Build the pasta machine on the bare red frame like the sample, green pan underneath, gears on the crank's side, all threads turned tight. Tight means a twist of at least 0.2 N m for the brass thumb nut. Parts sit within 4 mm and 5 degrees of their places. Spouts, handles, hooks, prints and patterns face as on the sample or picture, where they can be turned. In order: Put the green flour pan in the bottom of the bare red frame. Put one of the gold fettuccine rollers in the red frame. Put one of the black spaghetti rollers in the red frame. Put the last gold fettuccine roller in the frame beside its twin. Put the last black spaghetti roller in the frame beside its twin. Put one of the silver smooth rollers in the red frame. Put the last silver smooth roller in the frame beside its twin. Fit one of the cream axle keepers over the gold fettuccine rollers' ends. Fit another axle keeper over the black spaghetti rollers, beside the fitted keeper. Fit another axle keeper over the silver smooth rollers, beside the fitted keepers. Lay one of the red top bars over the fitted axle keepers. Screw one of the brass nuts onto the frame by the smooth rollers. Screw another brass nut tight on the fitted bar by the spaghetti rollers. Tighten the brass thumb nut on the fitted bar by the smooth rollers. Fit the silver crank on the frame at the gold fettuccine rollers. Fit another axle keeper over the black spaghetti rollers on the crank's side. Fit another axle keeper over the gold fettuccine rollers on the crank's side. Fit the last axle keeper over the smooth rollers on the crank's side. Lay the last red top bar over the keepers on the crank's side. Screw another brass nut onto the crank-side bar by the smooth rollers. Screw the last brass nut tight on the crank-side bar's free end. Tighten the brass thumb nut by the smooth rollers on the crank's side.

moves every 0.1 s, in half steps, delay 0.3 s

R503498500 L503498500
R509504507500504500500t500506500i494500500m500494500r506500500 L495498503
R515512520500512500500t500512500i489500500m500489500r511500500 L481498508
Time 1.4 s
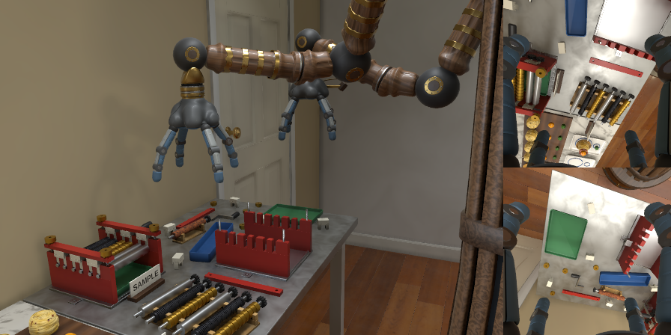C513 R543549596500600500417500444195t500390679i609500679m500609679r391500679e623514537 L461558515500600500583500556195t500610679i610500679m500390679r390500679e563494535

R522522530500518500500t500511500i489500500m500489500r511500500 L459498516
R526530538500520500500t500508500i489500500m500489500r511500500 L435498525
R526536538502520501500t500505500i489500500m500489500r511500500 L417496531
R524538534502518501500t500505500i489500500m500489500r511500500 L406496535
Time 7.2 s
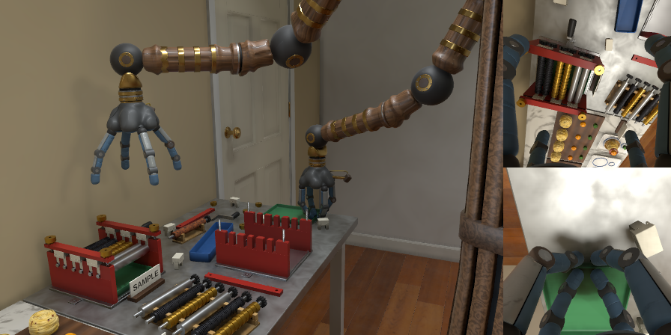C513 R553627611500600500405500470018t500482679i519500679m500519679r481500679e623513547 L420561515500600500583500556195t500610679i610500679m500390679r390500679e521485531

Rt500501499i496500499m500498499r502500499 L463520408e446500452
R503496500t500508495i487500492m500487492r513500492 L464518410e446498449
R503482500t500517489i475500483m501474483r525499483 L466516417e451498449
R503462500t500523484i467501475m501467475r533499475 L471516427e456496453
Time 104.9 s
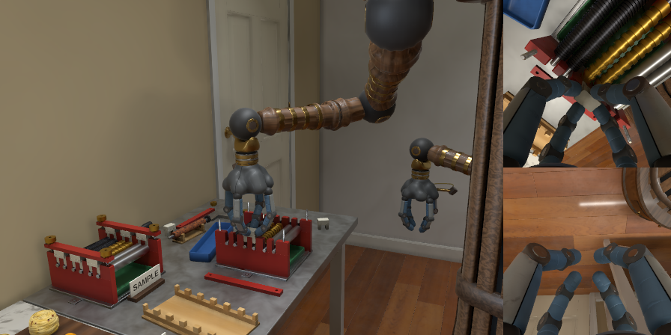C513 R645642614500600500403501474031t500475678i526500679m500526678r474500679e708580531 L494602517501600501546499589019t500521676i525500678m500482676r475500678e588526558

Lt500499500i495500498m500502499r505500498
Lt500500501i499500500m500501500r501500500
Lt500501500i501500500m500499500r499500500
Lt500502500i502500500m500498500r498500500
Lt500503500i502500500m500497500r498500500
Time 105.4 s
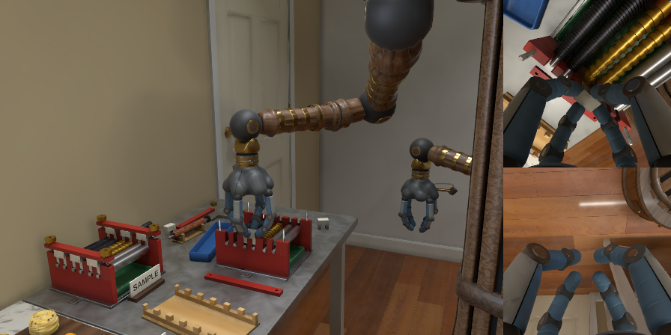C513 R645642614501600500403501474031t500475678i526500679m500526678r474500679e708580531 L494602517501600501546499589020t500521677i525500678m500481676r474500678e588526558

Lt500503500i503500500m500497500r497500500
L500500497t500507500i508500500m500491501r493500500
Lt500508501i509500500m500490502r491500500
Lt500507502i508499501m500491503r492500501
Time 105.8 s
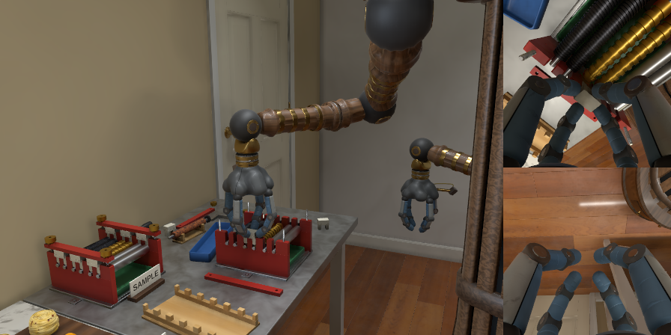C513 R645642614501600500403501474031t500475678i526500679m500526678r474500679e708580531 L494603517501600501546499589026t500524677i527500678m500479676r472500678e588526558

Lt500504502i503500501m500494502r497500501
Lt500502501r500500501
Li500500501
L500492497t500501500m500499500
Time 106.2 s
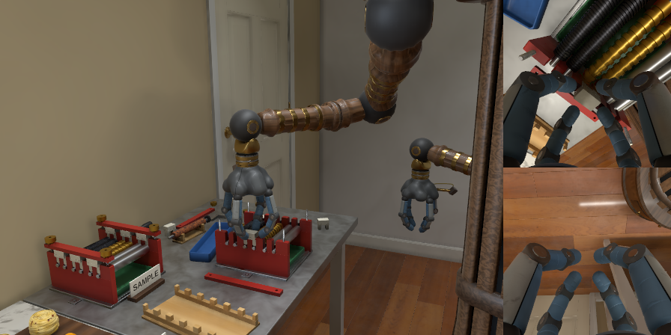C513 R645642614500600500403501474031t500475678i526500679m500526678r474500679e708580531 L494602517501600501546499589044t500532678i535500678m500469678r465500678e588526558

L498476499r501499500
L496452502500502500500i499500500
L489428507500504500500r501500500
L472430526500510500500
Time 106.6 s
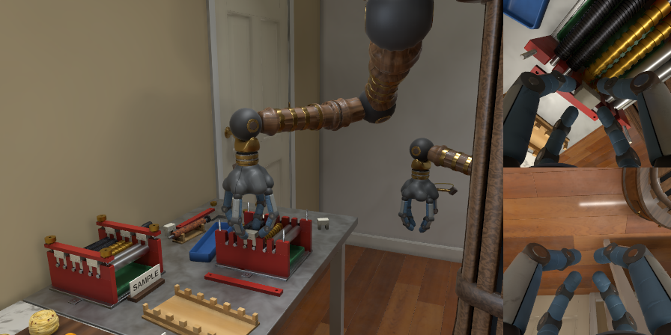C513 R645642614501600500403501474031t500475678i526500679m500526678r474500679e708580531 L494600517501600501546499589047t500533679i535500679m500467679r465500679e588525559

L448452550501520498500
L430484567501528498500
L423514572500530500500
L425532573499530502500e452510500
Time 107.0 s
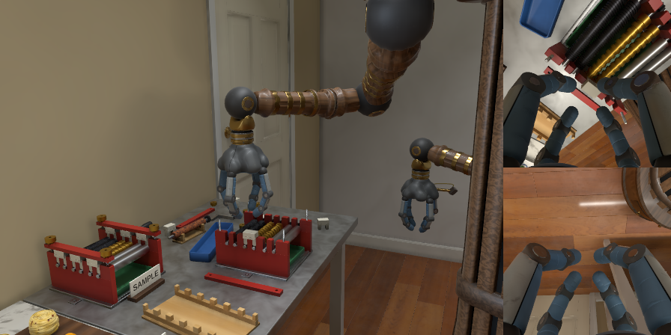C513 R645642614500600501403501474031t500475678i526500679m500526678r474500679e708580531 L487586523501600501554499584047t500534679i534500679m500467679r466500679e582520562

L425538573502530501500e450510499
L425538576503530502500e442512495
L423538575503530502500e441512494
L423538575503530502500e438512492
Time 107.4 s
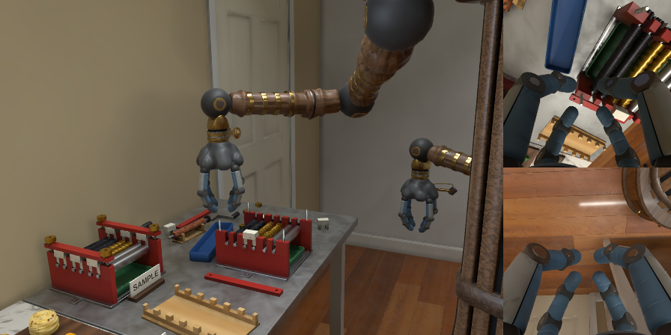C513 R645642614501600500404501474031t500475678i526500679m500526678r474500679e708580531 L470592540502600500572499570047t500534679i534500679m500467679r466500679e571522562

L423538575503530502500e433508491
L425540576503530502500e427506489
L425540576503530502500e423504485
L425538576503530502500e418500481
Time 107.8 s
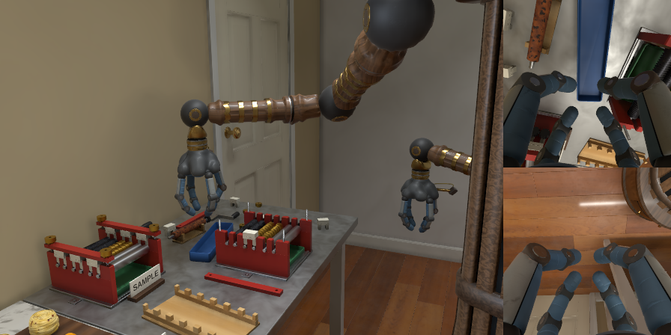C513 R645642614501600501403501474031t500475678i526500679m500526678r474500679e708580531 L453600557502600499586499551047t500534679i534500679m500467679r466500679e556524561

L423538575503530502500e410496478
L429536571503530502500e409494474
L436532565503526502500e409490469
L449524552505520504500
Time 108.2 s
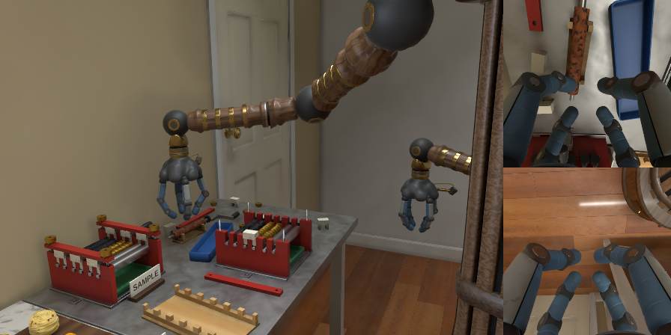C513 R645642614501600501404501474031t500475678i526500679m500526678r474500679e708580531 L437609574502600498595499530047t500534679i534500679m500467679r466500679e537523557

L466516534506514502500
L482508519504508501500
hold
L500500500
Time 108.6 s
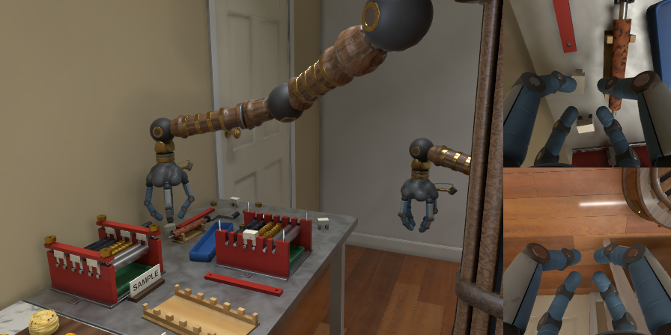C513 R645642614501600501403501474031t500475678i526500679m500526678r474500679e708580531 L425614585501600499599499515047t500534679i534500679m500467679r466500679e520521550

hold
L501500498502500501500
L503506500
L503516500502500501500
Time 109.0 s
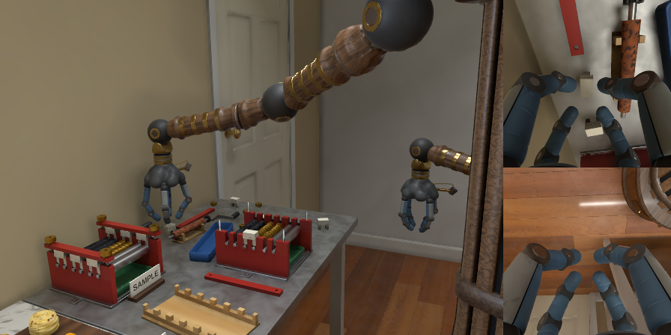C513 R645642614501600501403501474031t500475678i526500679m500526678r474500679e708580531 L424615587501600500599499513047t500534679i534500679m500467679r466500679e518521550

L500526500502502501500
L501532498
L501528498
L501520498
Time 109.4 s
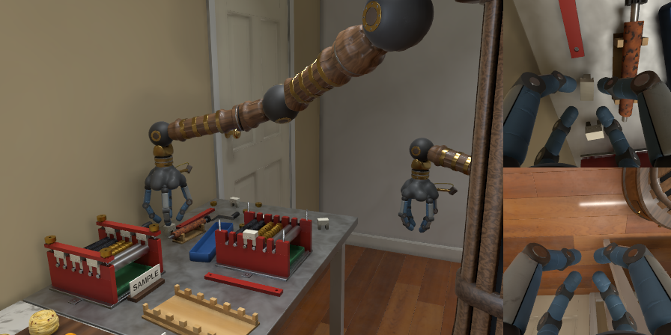C513 R645642614501600500403501474031t500475678i526500679m500526678r474500679e708580531 L424619587500600500599500513047t500534679i534500679m500467679r466500679e518523549

L501512498
hold
hold
hold
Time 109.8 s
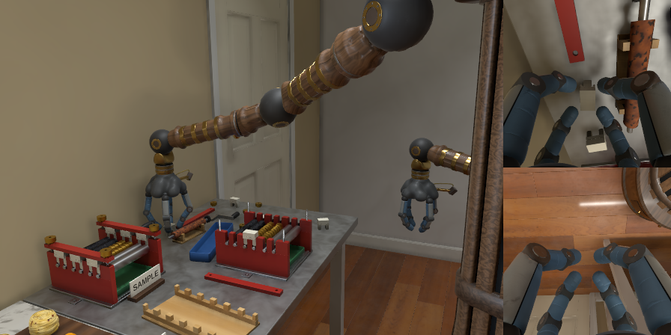C513 R645642614501600501403501474031t500475678i526500679m500526678r474500679e708580531 L424624587500600500599500512047t500534679i534500679m500467679r466500679e516524547

hold
Lt500498500i497500500m500502500r503500500
Lt500492500i491500500m500508500r509500500
Lt500494500i494500500m500505500r506500500
Lt500497499i494500498m500506498r506500498
Lt500497498i494500497m500506497r506500497
Lt500496498i493500497r507500497
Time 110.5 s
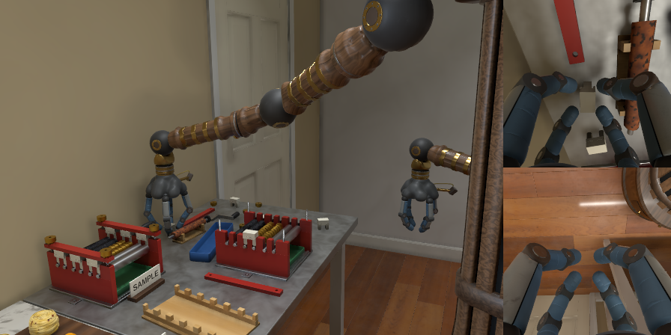C513 R645642614501600500403501474031t500475678i526500679m500526678r474500679e708580531 L424624587500600500599500512039t500529679i530500679m500471679r471500679e517525547

Li495500498m500505499r506500498
hold
Li496502499m499505498r503498499
Lm498506498
